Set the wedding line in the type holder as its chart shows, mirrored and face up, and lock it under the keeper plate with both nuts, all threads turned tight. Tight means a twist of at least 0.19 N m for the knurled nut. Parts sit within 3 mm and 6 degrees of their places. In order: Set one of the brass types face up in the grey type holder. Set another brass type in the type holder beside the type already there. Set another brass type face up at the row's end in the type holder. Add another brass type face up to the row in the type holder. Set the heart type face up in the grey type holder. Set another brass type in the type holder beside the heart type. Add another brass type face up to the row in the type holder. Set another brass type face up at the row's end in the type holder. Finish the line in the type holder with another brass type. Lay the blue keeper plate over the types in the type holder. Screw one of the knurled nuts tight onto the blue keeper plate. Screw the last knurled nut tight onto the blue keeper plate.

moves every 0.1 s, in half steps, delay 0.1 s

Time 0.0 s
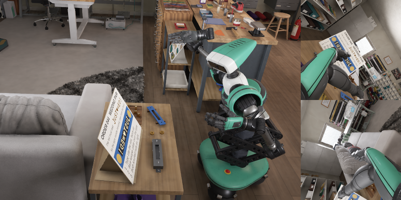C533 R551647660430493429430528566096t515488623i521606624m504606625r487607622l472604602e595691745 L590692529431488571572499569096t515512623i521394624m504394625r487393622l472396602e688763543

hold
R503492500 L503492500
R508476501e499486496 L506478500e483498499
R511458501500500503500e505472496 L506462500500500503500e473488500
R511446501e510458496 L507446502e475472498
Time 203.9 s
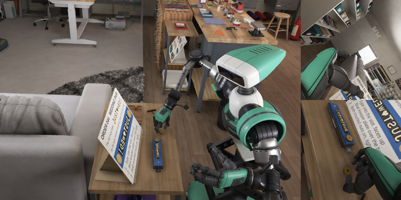C533 R531754565501600500428500431020t517522607i517571608m506543574r490540566l479539560e584680654 L554664418430488571571499570096t515512623i521394624m504394625r487393622l472396602e642740434

R499510498500502500500
R500516500
R502520499
R500518500
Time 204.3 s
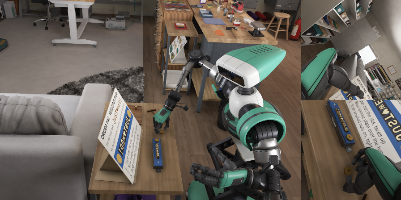C533 R531756564501600500427500432020t517522607i517571608m506543574r490540566l479539560e583681653 L554664418430488571571499570096t515512623i521394624m504394625r487393622l472396602e642740434

R500514500
hold
R500502500
Rt500503500i500498501
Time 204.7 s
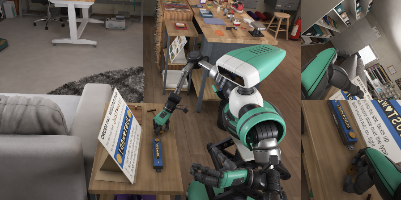C533 R530759564501600500427500432020t517522607i517571607m506543574r490540566l479539560e582682653 L554664418430488571571499570096t515512623i521394624m504394625r487393622l472396602e642740434

Rt500505500i500495501
hold
R501502502t501503500i501495500
Ri501495500
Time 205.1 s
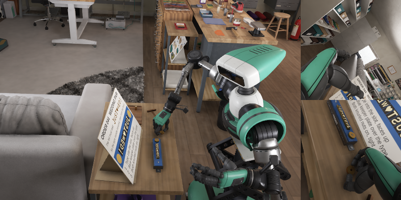C533 R530759564501600500427500432013t517527607i517567608m506543574r490540566l479539560e582682653 L554664418430488571571499570096t515512623i521394624m504394625r487393622l472396602e642740435

Rt501502500i501495500
Rt500498500i499500500
Rt500501499i500499499m500500499r500500499l500500499
Rm500500497r500500497l501500497
Rt500503499i501497500
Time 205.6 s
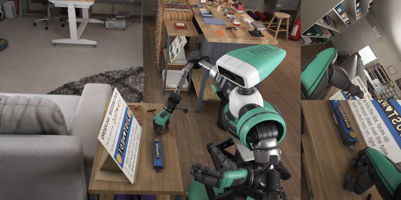C533 R531760564501600500427500432012t518527606i518564607m506543573r490540565l479539559e582682653 L554664418430488571571499570096t515512623i521394624m504394625r487393622l472396602e642740435

Rm500500497r500500497
R500496500m500500497r500500497l500500498
R500490500t500502499i500496499m500500497
R500476500m500500497r499501498l500501498
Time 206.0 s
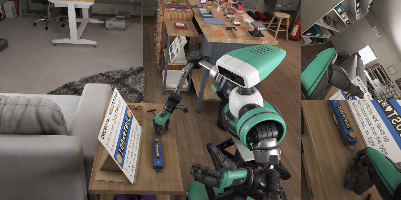C533 R531759564501600500427501432010t518528606i518564608m506543569r491540561l479539556e582682653 L554664418430488571571499570096t515512623i521394624m504394625r487393622l472396602e642740435

R500460500m500501498r499501498
R500454500
R500456497r500501499l500501499
R499468490500504500500e495486494
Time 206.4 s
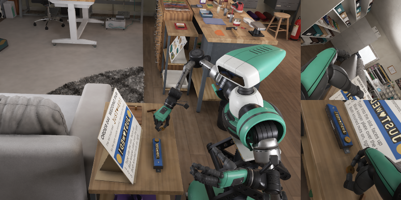C533 R531751564501600500427500432010t518529606i518564608m506544567r490541560l479540554e584680654 L554664418430488571571499570096t515512623i521394624m504394625r487393622l472396602e642740434

R497482476500508500500e477486483
R495492451500516500500e450482464
R492498424500524500500
R491500404501532502500
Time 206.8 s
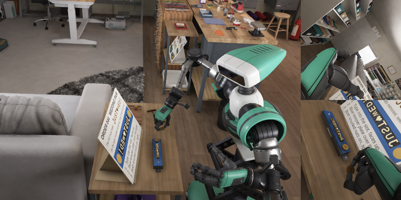C533 R530748557501600500421500438010t518529606i518564608m506544567r490542559l478541554e579677651 L554664418430488570571499570096t515512623i521394624m504394625r487393622l472396602e642740435

R490498392500536500500e404488393
R489496387498538501500e410492377
R489496387500538503500e423500370
R492498388500538500500e438508366
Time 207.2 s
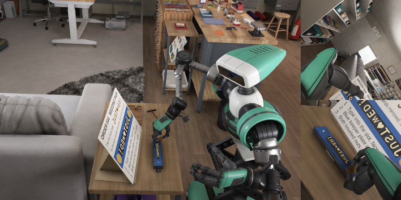C533 R527748534501600499408500461010t518529606i518564608m506544567r490542559l478541554e559674630 L554664418430488570571499570096t515512623i521394624m504394625r487393622l472396602e642740435

R492496388498536501500e455508364
R492498390498536501500e470508366
R493498397500534503500
R494500417501526502500
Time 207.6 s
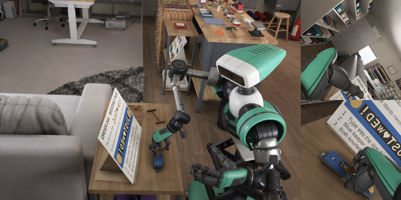C533 R524747511501600499401500487010t518529606i518564608m506544567r490542559l478541554e549676601 L554664418430488570571499570096t515512623i521394624m504394625r487393622l472396602e642740435

R495504443500518500500
R498508470498510501500
R499510490498504501500
R499506498
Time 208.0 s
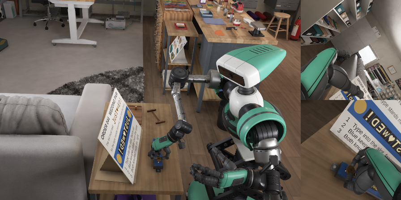C533 R523748500500600499400500499010t518529606i518564608m506544567r490542559l478541554e548679584 L554664418430488570571499570096t515512623i521394624m504394625r487393622l472396602e642740435

hold
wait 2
R500502500
R500506497
R502508496
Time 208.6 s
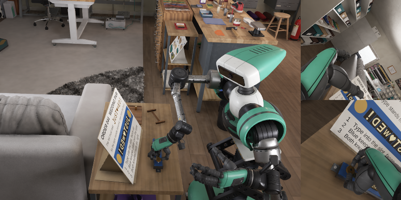C533 R523749500500600499400500499010t518529606i518564608m506544567r490542559l478541554e548680584 L554664418430488571571499570096t515512623i521394624m504394625r487393622l472396602e642740435

R502506499
R500506500
R498504501
R498502501
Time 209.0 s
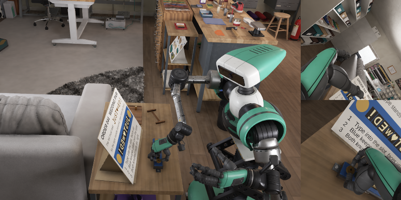C533 R523751499500600499400500499010t518529606i518564608m506544567r490542559l478541554e548681583 L554664418430488570571499570096t515512623i521394624m504394625r487393622l472396602e642740435

R500502503
hold
R500502500t499501500
R500504500
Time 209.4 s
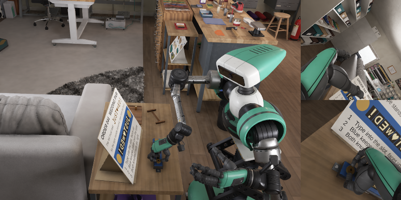C533 R523751500500600499400500499010t518529606i518564608m506544567r490542559l478541554e548681584 L554664418430488571571499570096t515512623i521394624m504394625r487393622l472396602e642740435

R500504500
hold
R500502500
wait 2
R494500500500502500500i500498499
R487498498t500501500i500499500
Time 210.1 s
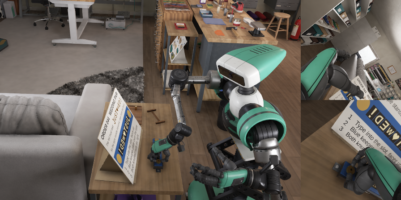C533 R523752500500600499400500499010t518528607i518563608m506544567r490542559l478541554e548682583 L554664418430488571571499570096t515512623i521394624m504394625r487393622l472396602e642740435

R484498488t500499500i500501500e501496486
R486500478498500501500t501499499i500502500e503496479
R508502482
R531500496t500501499
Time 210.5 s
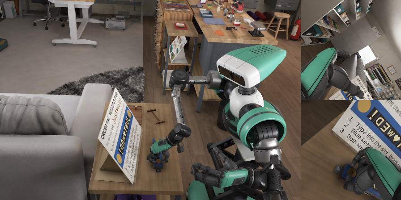C533 R522752497500600498400500499013t518526608i518564608m506544567r490542559l478541554e548681581 L555664418430488570571499570096t515512623i521394624m504394625r487393622l472396602e643740435

R527500513i500501500m500500501r500500501l500500501
R507498526m500499504r500499503l500500502
R503500534
R505500533i500495498
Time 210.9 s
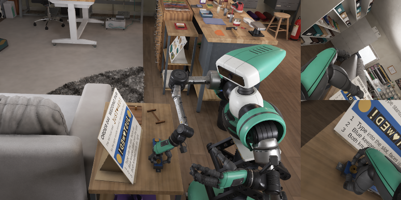C533 R525752498499600498400499499015t518527607i518570609m506544568r490541560l478541555e548681582 L554664418430488570571499570096t515512623i521394624m504394625r487393622l472396602e642740435

R486500520t500501500i500494498l500499501
R467500505i500494498e500496503
R474500488i500498500r500500501
R495500476i500501500m500500502r500500502l501500501
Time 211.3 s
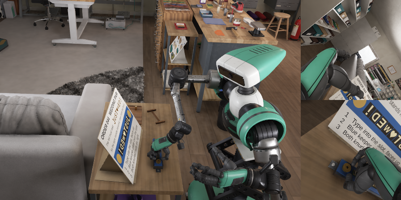C533 R522752503500600498400500500012t518527607i518565607m506543570r490541562l478540556e548681586 L554664418430488571571499570096t515512623i521394624m504394625r487393622l472396602e642740435

R498500467t502503499
R497500466t505503498l501500501
R510498478t505504497
R530500495
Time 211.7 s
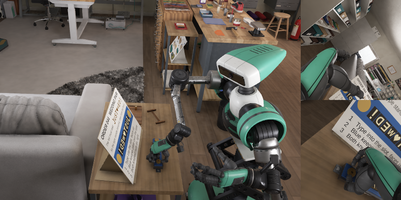C533 R522752497500600498400500499014t517525608i518566607m506543572r490541564l479540557e548682581 L555664418430488570571499570096t515512623i521394624m504394625r487393622l472396602e643740435

R527500513t500502499l500500501
R507498526t499500501m500500501r500500501e497492521
R502500536t498499501e497490527
R505500533i500495499
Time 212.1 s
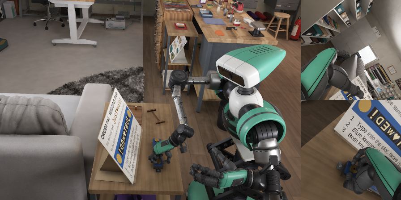C533 R525752498499600498400499499013t519529606i518570609m506543573r490541564l479540558e548681582 L554664418430488570571499570096t515512623i521394624m504394625r487393622l472396602e642740435

R487500522i500494499
R467500505i500494499
R474500488i500498499
R495500476i500501500m500500501r500500501l500499501
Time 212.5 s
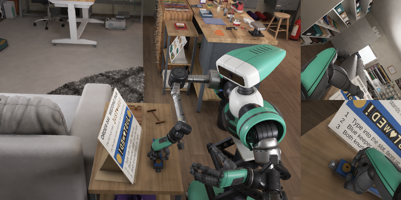C533 R522752503500600498400500499011t517528606i517565608m506543573r490541565l479540558e548681586 L554664418430488571571499570096t515512623i521394624m504394625r487393622l472396602e642740435

R498500467
R495502464t506502499
R511502477t507503498e503496476
R529502493
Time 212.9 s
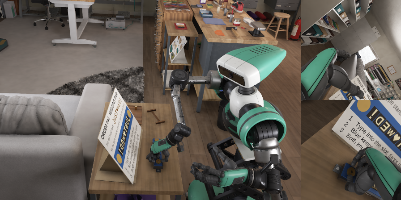C533 R522752498500600498400500499014t515525608i518566608m506543574r490541566l478539559e548682582 L555664419430488571571499570096t515512623i521394624m504394625r487393622l472396602e642740435

R525500513t501502499
R507496526t499500500
R502498533t498499500
R503500534i500495498
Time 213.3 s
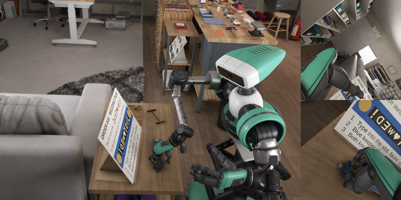C533 R525752498500600498400500499013t519529606i517570609m506543574r490541566l478539559e548681582 L554664418430488570571499570096t515512623i521394624m504394625r487393622l472396602e642740434

R487500522i500494498
R467500505i500494498
R473500487i500498500
R495500476i500501500e503498473
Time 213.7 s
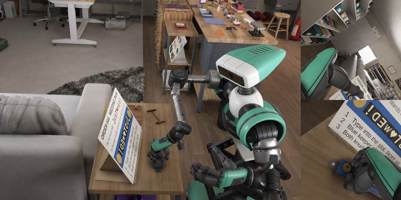C533 R522752503500600498400500499012t517527606i518565607m506543574r490541566l478539559e548681586 L554664418430488571571499570096t515512623i521394624m504394625r487393622l472396602e642740434

R498500467t503502500
R495500464
R510500478t506503499
R529502496t504504498
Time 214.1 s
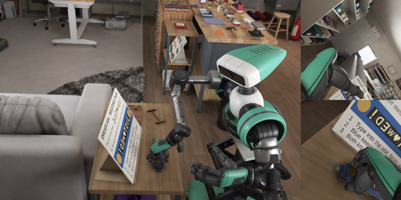C533 R522752497500600498400500499014t516525608i518566607m506543574r490541566l478539559e548681581 L555664419430488570571499570096t515512623i521394624m504394625r487393622l472396602e643740435

R526500512t501502499
R507498526t499500500
R503500534t498499500
R509502535i500495499
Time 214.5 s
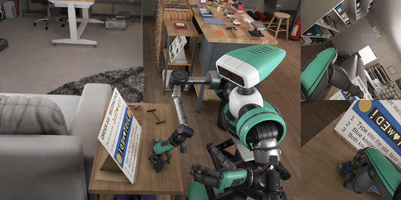C533 R525752498499600498400499499013t519529606i518570609m506543574r490541566l478539559e548682582 L554664418430488570571499570096t515512623i521394624m504394625r487393622l472396602e642740435

R510502520i500494499e499492514
R507500508i500494498
Ri501495499
hold
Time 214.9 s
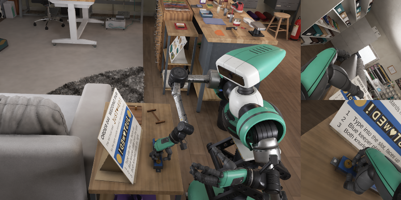C533 R526752503500600498400500500013t518528606i517567608m506543574r490541566l478539559e548680586 L554664419430488571571499570096t515512623i521394624m504394625r487393622l472396602e642740435

R499498498
R479498497
R463500495501500502500i500496498
R474500486i500499499
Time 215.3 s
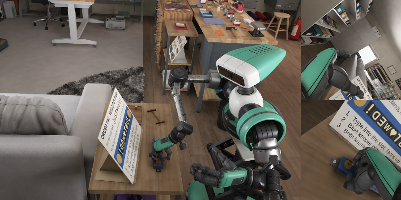C533 R524752503500600498400500500011t517528606i518564608m506543574r490541566l478539559e548681586 L554664418430488571571499570096t515512623i521394624m504394625r487393622l472396602e642740435

R495500476i500502500
R495500467
R494502466t505502499i500503501
R510500478500502500500t505503498e503498479
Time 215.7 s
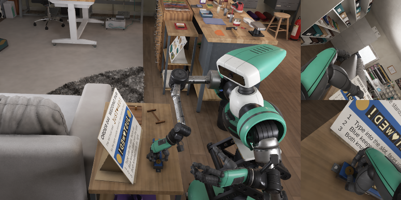C533 R522752499500600499400500499013t514525608i518565607m506543574r490541566l478539559e548682582 L555664419430488571571499570096t515512623i521394624m504394625r487393622l472396602e642740435

R530500498t502503498e502492493
R526498514
R507498526t499500500
R502500533
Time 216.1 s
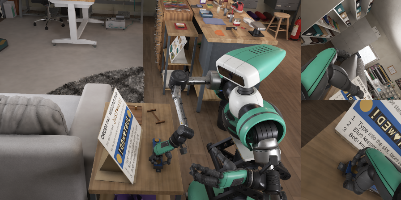C533 R525752497499600498400499500013t519528606i518569609m506543574r490541566l478539559e548681580 L554664418430488570571499570096t515512623i521394624m504394625r487393622l472396602e642740435

R503500534i500495498
R484500522i499493498
R467500505
R474500488
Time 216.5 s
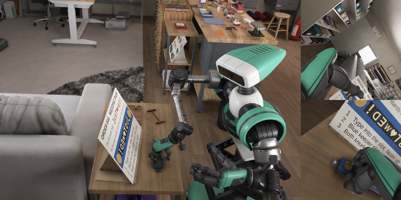C533 R524752503500600499400500500012t518528606i517566608m506543574r490541566l478539559e548681586 L554664418430488571571499570096t515512623i521394624m504394625r487393622l472396602e642740435

R495500476i500501500
R498500467
R495502464e504500465
R510502478t505504499
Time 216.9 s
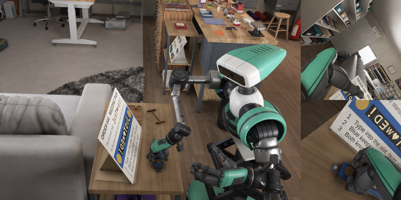C533 R522752499500600499400500500014t514525607i518565607m506543574r490541566l478539559e548682583 L555664419430488571571499570096t515512623i521394624m504394625r487393622l472396602e643740435

R530500495t503504498
R527498513t501502499
R507498526t499500500
R502500536
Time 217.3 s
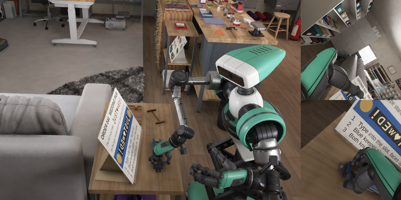C533 R525752497499600498400499500012t519529606i518570609m506543574r490541566l478539559e548682580 L554664418430488570571499570096t515512623i521394624m504394625r487393622l472396602e642740434

R505500533t499499501i500494499
R486500520t499499500i500494498
R466500503i500494498e500496503
R474500488i500498499
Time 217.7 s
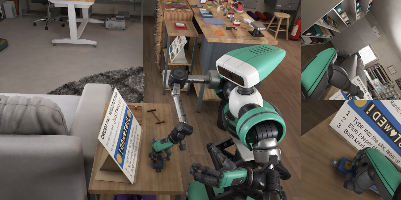C533 R524752503499600499400499500012t518528607i517566608m506543574r490541566l478539559e548681586 L554664419430488571571499570096t515512623i521394624m504394625r487393622l472396602e642740435

R495500476i500501500
R496500469i500502501
R495500464t506502499
R511500477t506503498
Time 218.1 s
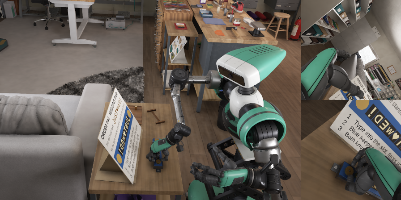C533 R522752500500600499400500500014t513526608i518565607m506543574r490541566l478539559e548682582 L555664419430488571571499570096t515512623i521394624m504394625r487393622l472396602e642740435

R530500495t504504498
R526500514t501502499
R507498526t499500500e497490521
R503500534t498499500
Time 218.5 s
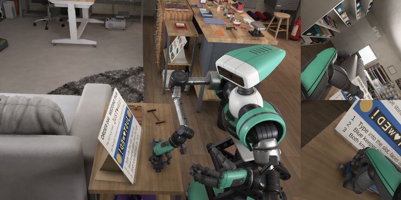C533 R525752497499600498400499500012t519529606i518569609m506543574r490541566l478539559e548682581 L554664418430488570571499570096t515512623i521394624m504394625r487393622l472396602e642740434

R505502533i499494498
R486500520
R464500505i500494498
R473500487i500498499
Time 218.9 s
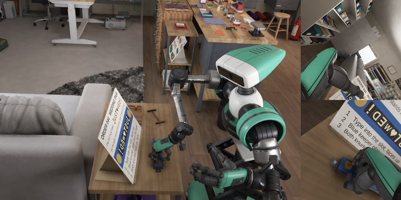C533 R524753503500600499400500500012t518528606i517566608m506543574r490541566l478539559e548681586 L554664418430488571571499570096t515512623i521394624m504394625r487393622l472396602e642740434

R495500476i500501500
R498500467t503502500
R495500464t506502499e505500466
R510500478t506503498e504496478
